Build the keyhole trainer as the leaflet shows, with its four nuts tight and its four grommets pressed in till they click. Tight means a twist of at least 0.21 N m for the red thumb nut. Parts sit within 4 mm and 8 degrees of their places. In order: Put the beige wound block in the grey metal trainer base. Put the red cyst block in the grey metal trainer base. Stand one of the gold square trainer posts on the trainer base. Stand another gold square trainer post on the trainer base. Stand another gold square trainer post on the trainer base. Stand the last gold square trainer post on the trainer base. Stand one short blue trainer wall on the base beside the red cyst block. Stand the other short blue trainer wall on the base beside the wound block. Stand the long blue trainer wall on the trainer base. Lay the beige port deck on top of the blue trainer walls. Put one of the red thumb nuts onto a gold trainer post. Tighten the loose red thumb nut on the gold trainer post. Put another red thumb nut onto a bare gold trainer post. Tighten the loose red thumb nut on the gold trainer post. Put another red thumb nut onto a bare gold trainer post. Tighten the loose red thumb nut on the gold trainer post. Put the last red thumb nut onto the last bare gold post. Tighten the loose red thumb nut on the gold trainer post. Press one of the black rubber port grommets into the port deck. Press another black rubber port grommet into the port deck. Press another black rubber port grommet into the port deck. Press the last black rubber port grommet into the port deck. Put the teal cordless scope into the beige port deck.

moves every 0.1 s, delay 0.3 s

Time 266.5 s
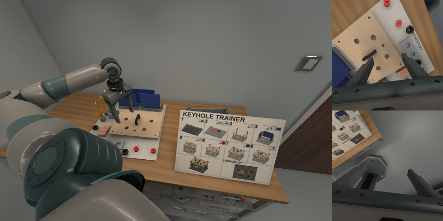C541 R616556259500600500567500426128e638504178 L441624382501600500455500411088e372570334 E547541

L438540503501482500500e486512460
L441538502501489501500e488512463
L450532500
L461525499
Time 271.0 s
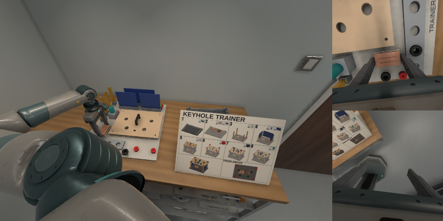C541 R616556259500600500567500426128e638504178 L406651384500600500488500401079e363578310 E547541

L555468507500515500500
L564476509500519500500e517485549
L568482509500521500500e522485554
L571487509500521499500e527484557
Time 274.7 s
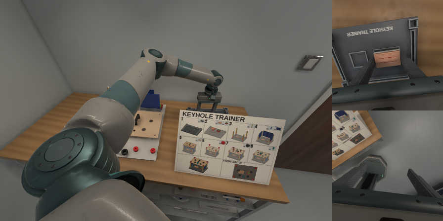C541 R616556259500600500567500426128e637503177 L563646408500600500400500502079e485550384 E547541

L499508500
L499507500
L499507499
L499506499
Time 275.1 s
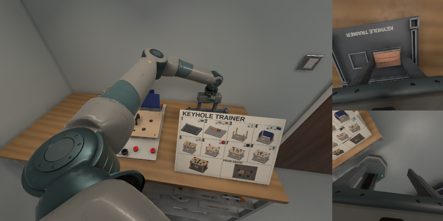C541 R616556259500600500567500426128e637503177 L563648407500600499400500503079e487550384 E547541

L499504499
hold
hold
hold
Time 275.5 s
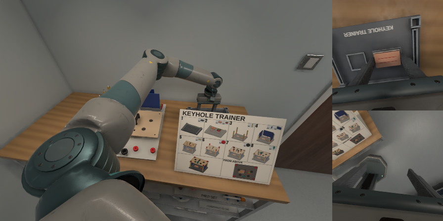C541 R616555259500600500567500426128e637503177 L563649408500600500400500503079e487551384 E547541

hold
L500499499500500500515
hold
hold
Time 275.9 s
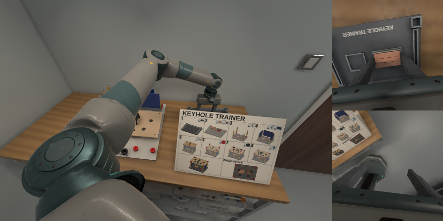C541 R616555259500600500567500426128e637503177 L563650408500600499400500503079e487551384 E547541

L499499499
hold
hold
hold
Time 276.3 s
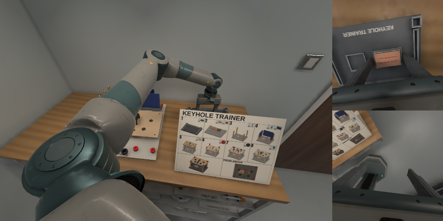C541 R616555259500600500567500426128e637503177 L563650408500600499400500503094e487552384 E547541

hold
hold
L498499499
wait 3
L499489500
L497478501
L486467505501499500500
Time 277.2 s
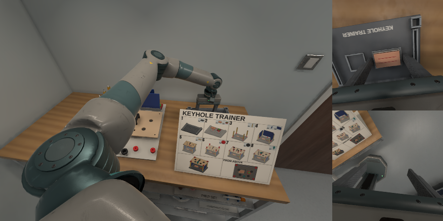C541 R616555259500600500567500426128e637503177 L563650408500600499400500503094e487551384 E547541

L473460510500498500500
L460458516500496500500
L451459520500494500500
L445462523500493500500
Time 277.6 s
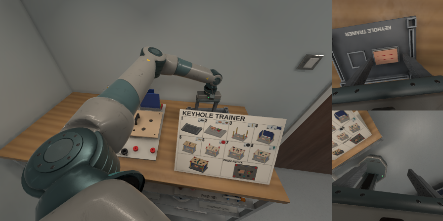C541 R616555259500600500567500426128e637503177 L560642409500600500400500502094e482547385 E547541

L442464524500493500460e452484501
L441466525500493500460
L440467524500493501467
L439469525500493501500
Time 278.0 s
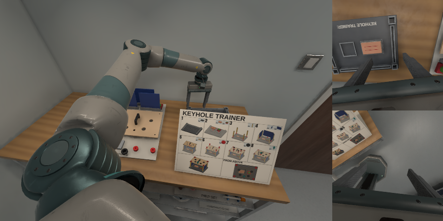C541 R616555259500600500567500426128e637503177 L544630416500600500400500495079e466541386 E547541

L438471525500493501500
L438473526500493501500
L437475526500492501500e463495493
L437477526500492500500
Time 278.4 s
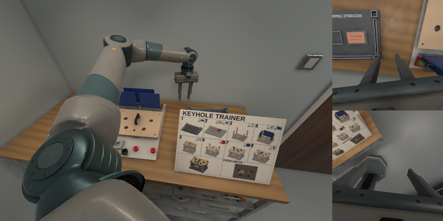C541 R616555259500600500567500426128e637503177 L525620425500600500401500487046e450538385 E547541

L437480526500493500500
L439487524500494500500
L444496522
L457507517500497501500
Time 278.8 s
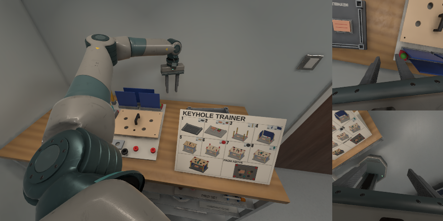C541 R616555259500600500567500426128e637503177 L505613434500600500402500479046e437537382 E547541

L471514511
L484513506
hold
hold
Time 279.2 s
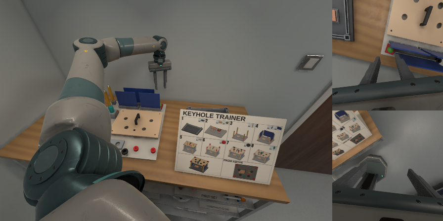C541 R616555259500600500567500426128e638503177 L490614440500600500403500475046e429540381 E547541

hold
hold
hold
hold
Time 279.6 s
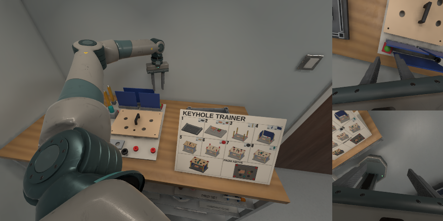C541 R616555259500600500567500426128e637503177 L488616441500600500403500475046e429541380 E547541

hold
L501498498
L502498497
hold
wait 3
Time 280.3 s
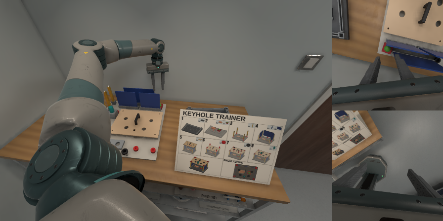C541 R616555259500600500567500426128e637503177 L488616441500600500403500475046e429541380 E547541

L499504498
L499512498
L499524498
L499534498
L499543498e505511502
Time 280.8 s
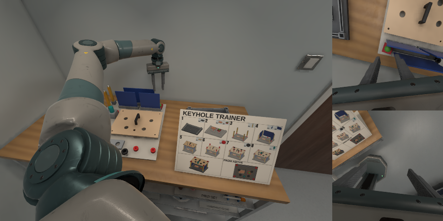C541 R616555259500600500567500426128e637503177 L488617441500600500403500475046e429541381 E547541

L500547498e509511504
L500549499
L500548499
L499541499
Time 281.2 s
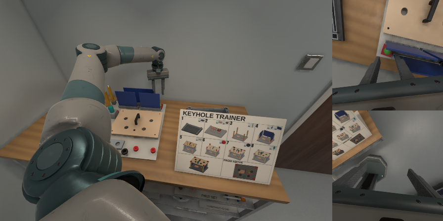C541 R616555259500600500567500426128e637503177 L488630441500600500403499475046e430545381 E547541

L500532498
L500523498
L500516498
L500510498
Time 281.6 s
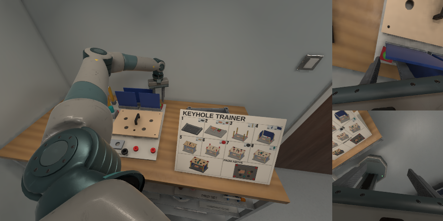C541 R616555259500600500567500426128e637503177 L488644441499600499403499475046e433549382 E547541

L500506499
hold
hold
hold
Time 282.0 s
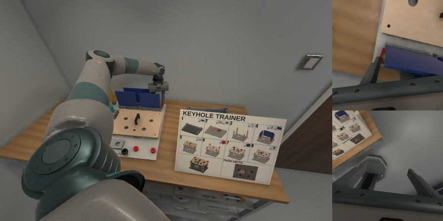C541 R616555259500600500567500426128e637503177 L488649441500600500403500475046e433551383 E547541

L500498498500500500460
L500498498500500500460
L500498498500500500467
hold
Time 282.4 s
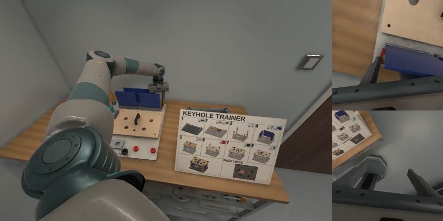C541 R616555259500600500567500426128e637503177 L488650441500600500403500475033e434551383 E547541

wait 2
L500489499
L500478499
L500468499
L500460499
L499451498
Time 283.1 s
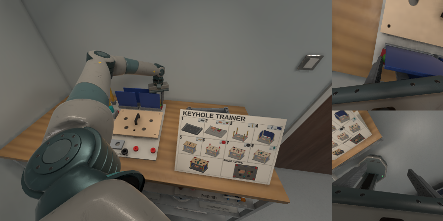C541 R616555259500600500567500426128e637503177 L488648441500600500403500475031e433551382 E547541

L500442499e494481496
L500434498e495478496
L500432498e499476497
L504438496
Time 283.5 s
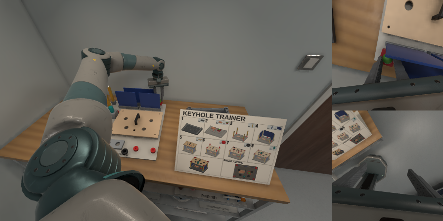C541 R616555259500600500567500426128e637503177 L488636441500600500403500475031e430546381 E547541

L511449494
L526466490
L542482485500499500500
L556496480500497500500
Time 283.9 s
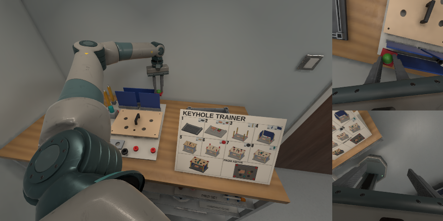C541 R616555259500600500567500426128e637503177 L489615441500600500403500475031e429539380 E547541

L564504477500496500500
L568510475500496500500
L570512474500496499500e551496509
L569515474500495499500e553496507
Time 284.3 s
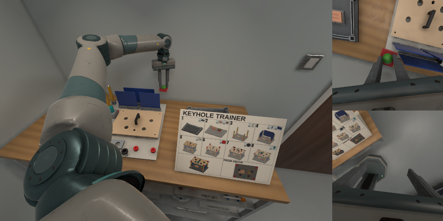C541 R616555259500600500567500426128e637503177 L502610436500600500404500473031e438537383 E547541

L569516474501495499500
L569518474500495499500
L569519475500495499500
L568520475500495499500
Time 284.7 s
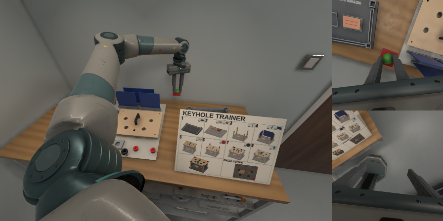C541 R616555259500600500567500426128e637503177 L524614429499600500405499468031e454535385 E547541

L568521475501496500500
L567522475501496500500
L567523475500495499500
L567524476500495499500e568515487
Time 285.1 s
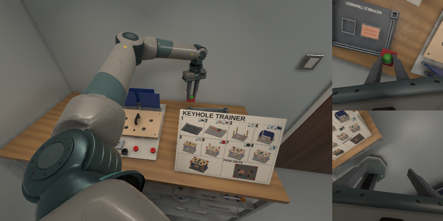C541 R616555259500600500567500426128e637503177 L546621421500600500407500463031e472537385 E547541

L566526476500496499500
L563529478501497499500
L557530479501497499500
L545530483
